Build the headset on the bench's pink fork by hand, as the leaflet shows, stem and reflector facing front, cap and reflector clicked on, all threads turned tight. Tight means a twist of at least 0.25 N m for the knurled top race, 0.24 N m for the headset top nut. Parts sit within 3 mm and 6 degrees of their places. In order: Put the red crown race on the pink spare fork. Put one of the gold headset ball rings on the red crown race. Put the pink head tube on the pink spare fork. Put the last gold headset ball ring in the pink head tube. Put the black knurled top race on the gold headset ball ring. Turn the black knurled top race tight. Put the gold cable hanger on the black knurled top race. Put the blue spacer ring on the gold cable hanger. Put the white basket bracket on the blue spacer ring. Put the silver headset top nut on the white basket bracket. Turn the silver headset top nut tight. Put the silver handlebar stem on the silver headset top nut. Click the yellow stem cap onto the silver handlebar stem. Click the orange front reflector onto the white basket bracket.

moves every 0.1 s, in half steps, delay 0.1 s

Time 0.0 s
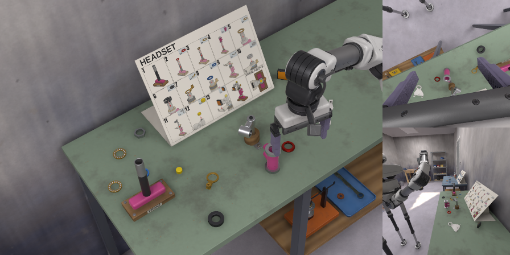C548 R537761464501600500407501463110e596745517

hold
R500496500
R500486500e500486500
R500472500e500470500
R500458500e500460500
R500450500e500454497
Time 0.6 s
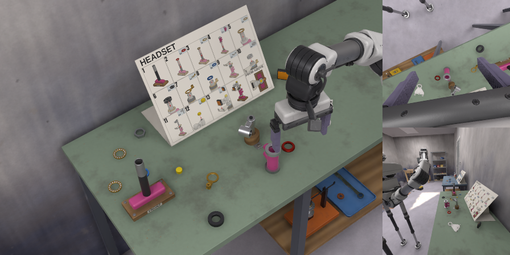C548 R537756464501600500407501463110e596742517

R500450500e500454497
R500456500e500458500
R500458500e500458500
R500458500e500458500
R500460500e500460500
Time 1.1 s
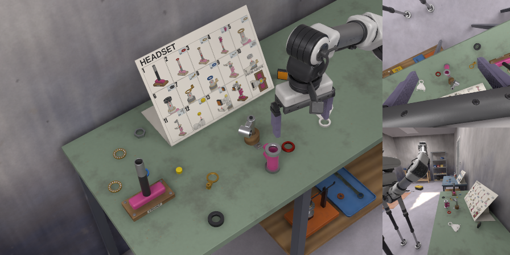C548 R537743464501600500407501463110e596730516

R500464500e500462500
R500464500e500462500
R500462500e500460500
R500460500e500460500
R500466500e500464503
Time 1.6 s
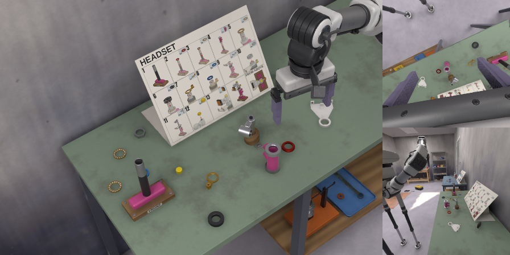C548 R537732464501600500407501463110e596719516

R500478500e500470506
hold
hold
hold
hold
